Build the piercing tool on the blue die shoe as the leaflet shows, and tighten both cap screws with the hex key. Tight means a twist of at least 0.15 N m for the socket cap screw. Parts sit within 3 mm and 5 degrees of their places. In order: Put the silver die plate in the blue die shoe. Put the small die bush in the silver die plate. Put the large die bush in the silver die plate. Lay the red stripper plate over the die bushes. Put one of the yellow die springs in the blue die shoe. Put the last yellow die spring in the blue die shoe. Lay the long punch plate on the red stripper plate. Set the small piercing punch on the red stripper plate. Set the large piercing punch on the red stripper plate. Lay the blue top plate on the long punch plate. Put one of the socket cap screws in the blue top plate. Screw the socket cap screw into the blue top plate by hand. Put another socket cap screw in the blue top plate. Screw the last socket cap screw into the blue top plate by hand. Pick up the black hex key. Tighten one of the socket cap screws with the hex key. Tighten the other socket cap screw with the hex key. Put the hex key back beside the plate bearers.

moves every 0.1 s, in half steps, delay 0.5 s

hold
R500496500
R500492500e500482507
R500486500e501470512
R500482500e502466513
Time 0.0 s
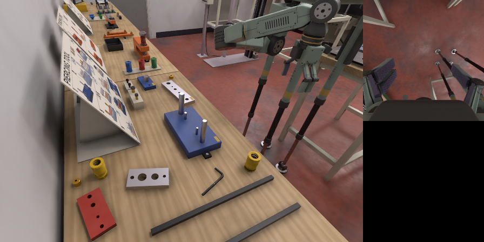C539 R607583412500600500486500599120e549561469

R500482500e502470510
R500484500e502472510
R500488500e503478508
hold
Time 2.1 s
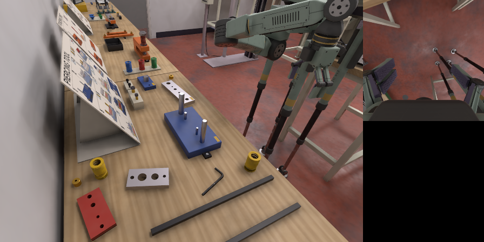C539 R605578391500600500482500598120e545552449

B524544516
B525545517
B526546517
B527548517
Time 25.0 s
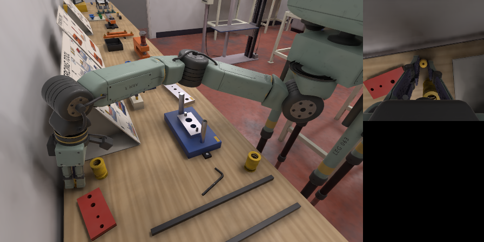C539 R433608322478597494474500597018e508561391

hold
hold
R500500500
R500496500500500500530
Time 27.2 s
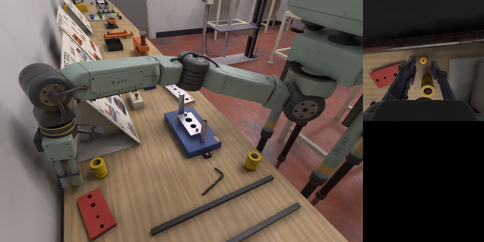C539 R432604322489599496467501595036e507560381

R500500500
R500498500498498501464
hold
R500500500500500500500
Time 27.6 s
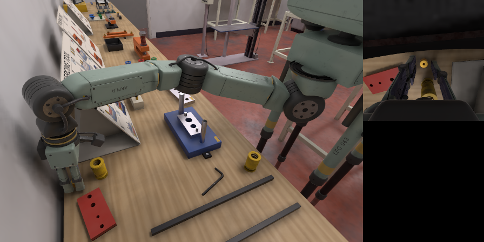C539 R432609322489599497467499594036e507562382

hold
hold
hold
hold
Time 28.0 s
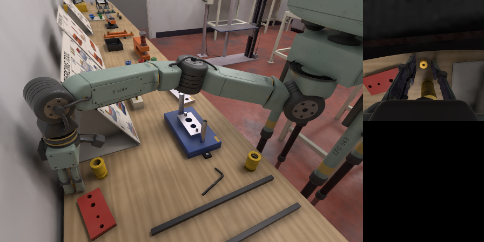C539 R432609322488599496466500594035e507562382

hold
hold
hold
R500494500
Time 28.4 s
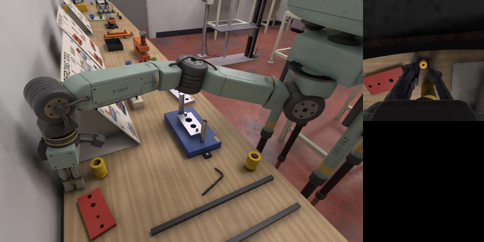C539 R432609322488599496466500594018e507562382

R501486502
R507470500500502500500
R516454501500506500500
R528440505499514498500
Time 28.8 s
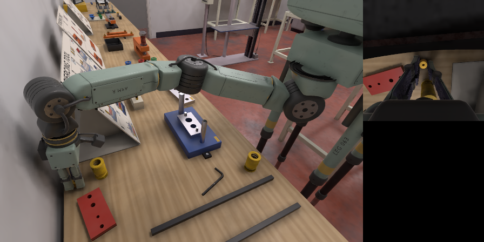C539 R432609322488599496466500594018e507562382

R541436510500520497500
R556442517500528497500
R569456522499532496500
R579474535499538496500
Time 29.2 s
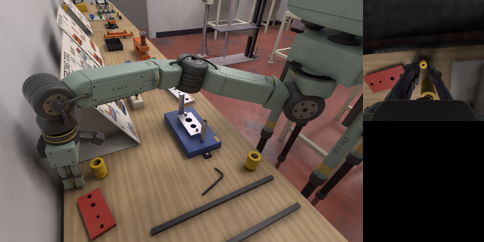C539 R433605322488599496467500594018e508559382

R587486547499544496500
R591498556499548496500
R591502560499550496500
R589502567501550494500
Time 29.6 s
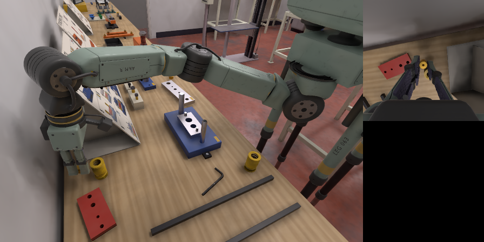C539 R442593324488599498483500599017e510552391

R587502568501550494500
R587502568499550496500
R586502567500550497500
R586502567500550497500
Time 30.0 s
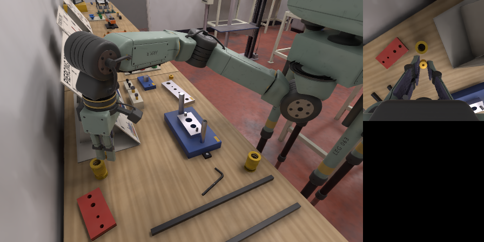C539 R460591334489599501514501599017e517548409

R586502567503550498500
R589500567503550498500
R588500563502548499500
R585506555502546499500e553512558
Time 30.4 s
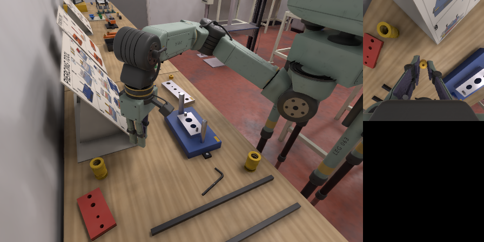C539 R478591347491600504547500588017e527544425

R579510550502542499500e542524549
R560516536502532499500
R541520523502522499500
R521520509502512499500
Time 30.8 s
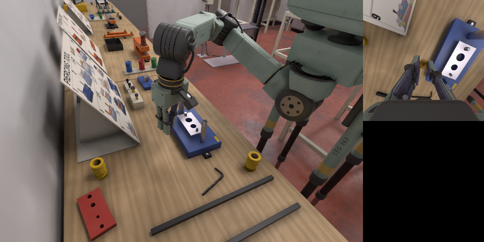C539 R496591361493599508575500566017e541540438

R508516504
hold
R500504500
hold
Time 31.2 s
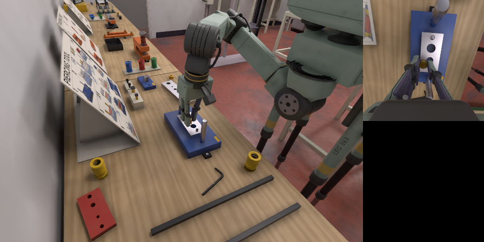C539 R510593370495599511590500544017e549543446

R500500500
hold
R500500500
R500502500
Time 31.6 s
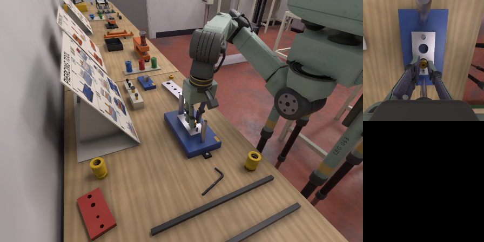C539 R512596371496599512591499541017e549544447

R500506500
R500508500
R500508500500500503500
R500508500
R501506502500500500500
R500506500
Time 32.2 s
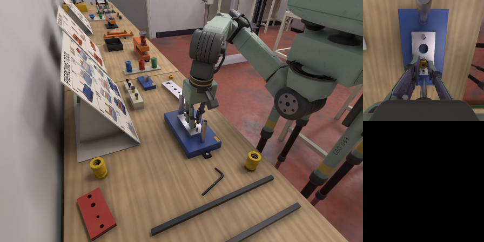C539 R512596371496599511591499541017e549544447

hold
hold
hold
R500500500500500500510
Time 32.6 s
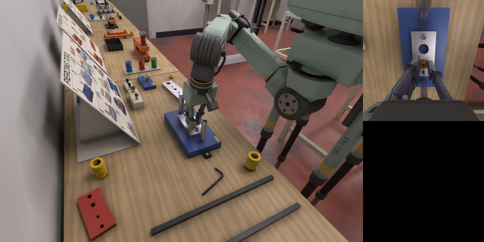C539 R512598371495599511591500541017e550545447

hold
hold
hold
R500496500
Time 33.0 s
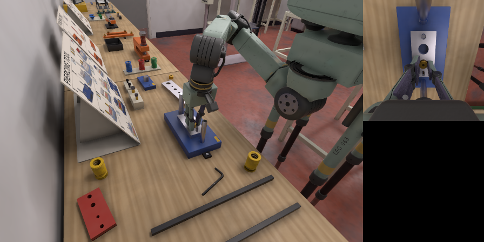C539 R512599371495599511591500541017e549545447

R500490500
R499478506500500503500
R496464515497500507500
R494450529496500512500
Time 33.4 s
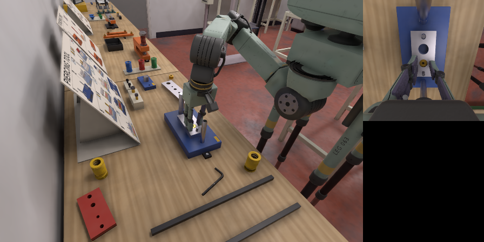C539 R512599371495599511591500541028e549545447

R490444544495498518500
R484442560495498523512
R482448572495498528500
R480458580498500528500
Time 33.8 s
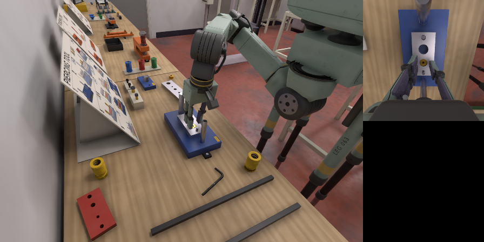C539 R512594372493599511591502541028e551544448

R482470582503500525500e576528535
R480484583505500518500e583506524
R480496583508500511500e575500516
R483506583509502506500
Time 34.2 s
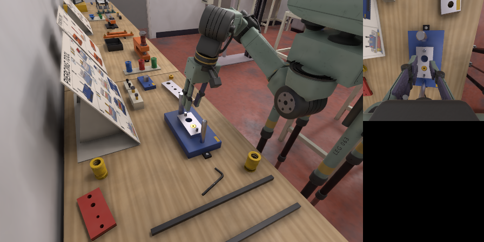C539 R509583384477597507589518542032e564547456

R483516583510502503500
R483520583510502500500
R482524582509502499500
R482524579509502499500
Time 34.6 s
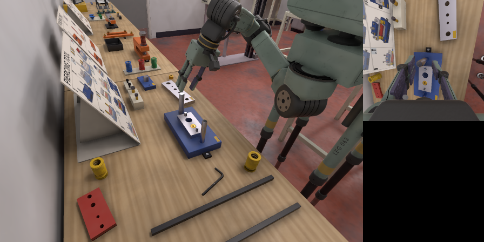C539 R505578401464593509586529543040e581551462

R482526582509502499500
R485524579509502499500
R483526580507502500500
R483526580507502500500
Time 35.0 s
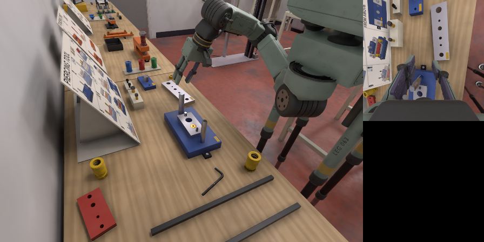C539 R502582418464592515586527543040e588557465

R483526580507502500500
R482524579506502498500e506530505
R483524580504502495500e499532506
R484528578499502488500e494510502
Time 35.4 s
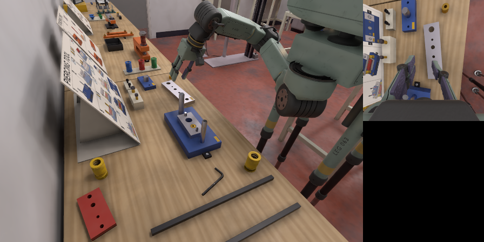C539 R498588435465591520587524544040e593562466

R485526579493502483500e486488498
R484526578485500476500
R483526580479500471500
R485524572478500469500
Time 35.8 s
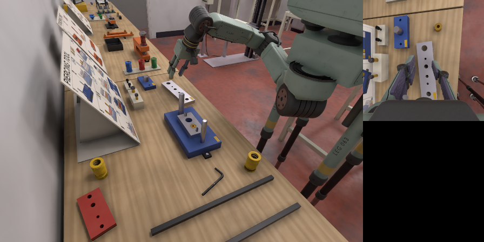C539 R495593451467591524588520544040e595568467

R488520562478500472500e440476488
R491516546482500478500e454466486
R496508530491500487500e470472489
R497504517495500493500e481488494
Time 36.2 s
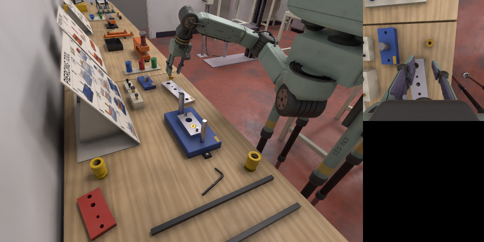C539 R492599468483597514590510542040e588566467

Re493494497
hold
hold
hold
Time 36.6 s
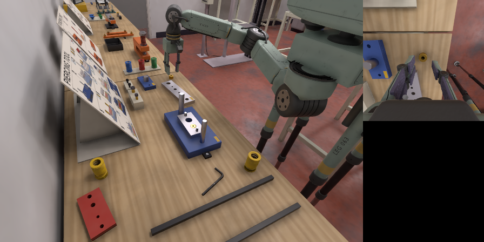C539 R490602478499600501591501541040e578561464

R499504498
R496510498
R495522496
R495528496
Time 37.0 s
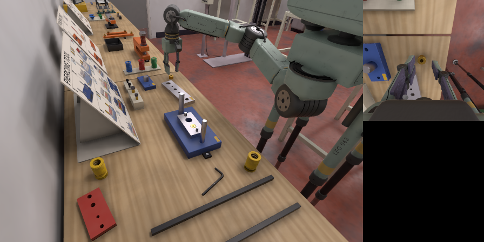C539 R490602479500600500591500541040e577560464

R496526498
R497520500
R500512500
hold
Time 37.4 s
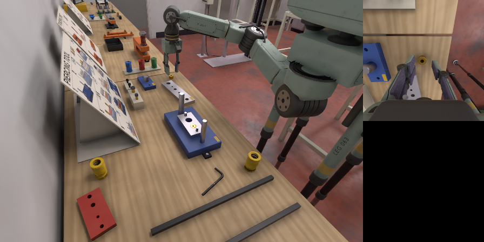C539 R489604478499600500591500541040e577561464

hold
hold
R500498500500500500460
hold
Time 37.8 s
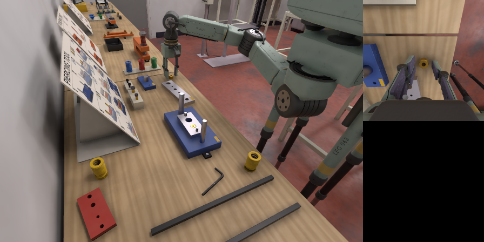C539 R489609478500600500591500541040e577564465

hold
hold
hold
hold
hold
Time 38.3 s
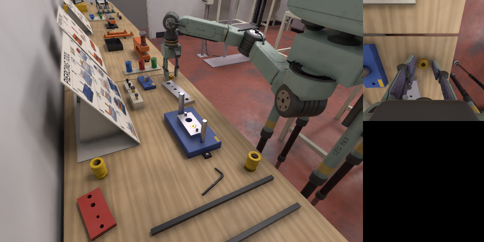C539 R489609478500600500591500541037e577564465

hold
hold
hold
R500494500
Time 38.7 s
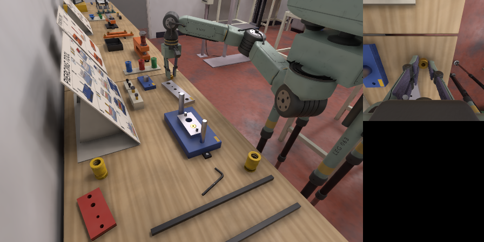C539 R489609478500600500591500541022e577564465

R499488498
R500476490
R504468478
R508462460
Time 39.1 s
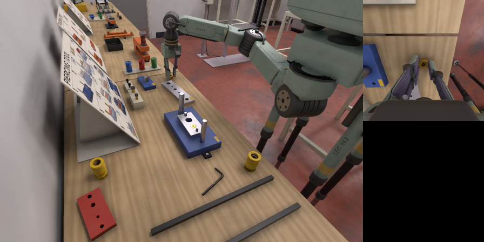C539 R489609478500600500591500541022e577564465

R512464445
R514466429e515474497
R517468420e516454491
R517470417e515454490
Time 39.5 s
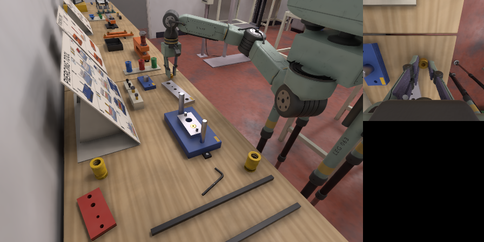C539 R489605477499600500591500541022e577561464

R517472417e510464490
R517474420
R516472418
R516472418
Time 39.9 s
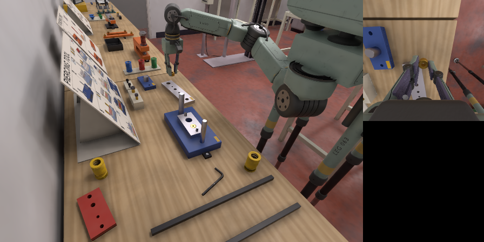C539 R491598465499600501591500541022e581555463

R516472418
R516472418
R517472420e483490493
R516472418e474498494
